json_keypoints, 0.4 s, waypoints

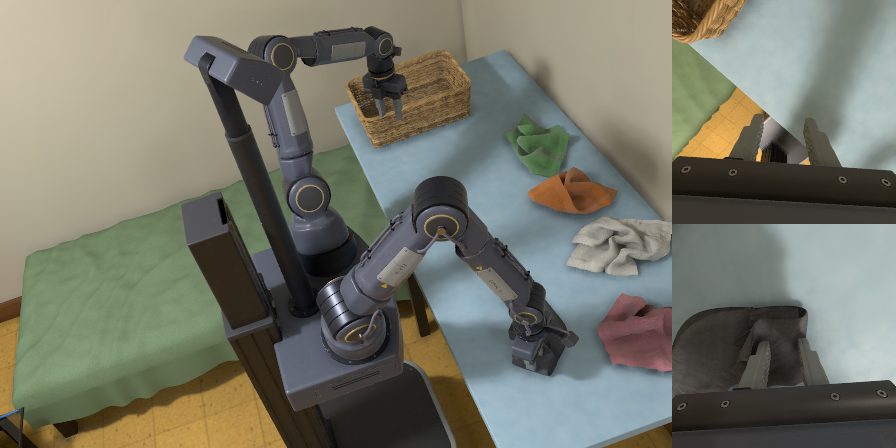R 414 -307 820, 7 6 -100, -72 -69 -9, 30. L 355 429 1039, 0 -1 -100, 65 -76 0, 44. Base. Camera 40 -1160 2201, 4 73 -68, 94 -25 -22
{"right": {"points": [405.7, -314.3, 939.7, 431.8, -289.4, 822.6, 395.8, -324.0, 817.9]}, "left": {"points": [355.5, 429.9, 1159.2, 375.8, 404.8, 1039.4, 334.6, 453.5, 1039.1]}, "base": [0.0, 0.0, 0.000]}

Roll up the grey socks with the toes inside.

{"right": {"points": [407.5, -311.9, 938.0, 431.3, -289.4, 820.6, 400.4, -319.3, 816.5]}, "left": {"points": [355.8, 429.5, 1159.3, 376.2, 404.5, 1039.4, 335.0, 453.1, 1039.2]}, "base": [0.1, 0.0, 0.000]}
